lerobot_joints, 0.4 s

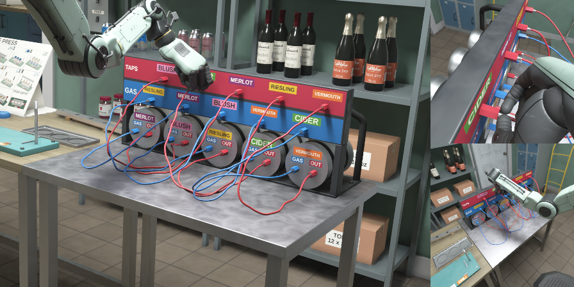R joints -13 38 73 -35 -95 107, 789 39 238, 45 11 -89, -3 -99 -14, 0, tips 22 48 128, 24 70 129, 8 53 84, -13 49 75. Torso joints 758. Base. Camera -730 -987 558, 82 51 -25, 54 -84 7
{"j1.pos": -12.8, "j2.pos": 38.4, "j3.pos": 72.5, "j4.pos": -34.9, "j5.pos": -94.6, "j6.pos": 106.9, "grip.pos": 0, "thumb_x.pos": 21.5, "thumb_y.pos": 48.3, "thumb_z.pos": 127.9, "index_x.pos": 24.3, "index_y.pos": 70.2, "index_z.pos": 129.5, "middle_x.pos": 7.9, "middle_y.pos": 52.8, "middle_z.pos": 84.2, "ring_x.pos": -13.3, "ring_y.pos": 49.3, "ring_z.pos": 75.3, "t1.pos": 758.2, "forward.pos": 0.0, "left.pos": 0.0, "turn_left.pos": 0.0}

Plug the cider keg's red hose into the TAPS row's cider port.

{"j1.pos": -12.7, "j2.pos": 39.7, "j3.pos": 69.7, "j4.pos": -34.7, "j5.pos": -93.8, "j6.pos": 107.5, "grip.pos": 0, "thumb_x.pos": 22.6, "thumb_y.pos": 42.8, "thumb_z.pos": 128.7, "index_x.pos": 24.3, "index_y.pos": 68.2, "index_z.pos": 130.5, "middle_x.pos": 7.9, "middle_y.pos": 52.7, "middle_z.pos": 88.4, "ring_x.pos": -13.3, "ring_y.pos": 48.7, "ring_z.pos": 78.4, "t1.pos": 758.2, "forward.pos": 1.1, "left.pos": 0.0, "turn_left.pos": 0.0}
